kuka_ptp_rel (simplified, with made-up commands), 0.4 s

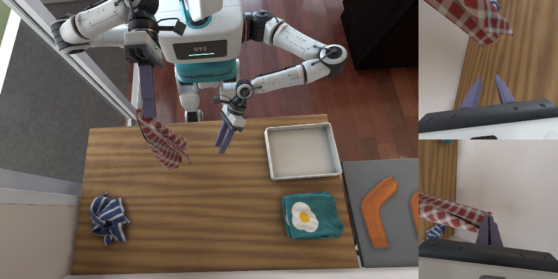R joints 139 28 -79 96 73 -93 -24, 515 -104 1414, 93 0 -38, 38 0 93, 2. L joints 106 44 -106 130 52 -55 21, 492 55 994, 62 -38 -68, -78 -29 -55, 40. Torso joints 339. Base. Camera 744 64 1899, -30 -6 -95, 3 100 -7

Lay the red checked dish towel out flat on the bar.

R: PTP_REL {A1 0.06, A2 -0.07, A3 0.02, A4 -0.16, A5 0.03, A6 -0.02, A7 -0.10}
R: GRIP(2.7)
L: PTP_REL {A1 -2.51, A2 4.67, A3 -2.81, A4 3.52, A5 -14.19, A6 6.50, A7 -6.46}
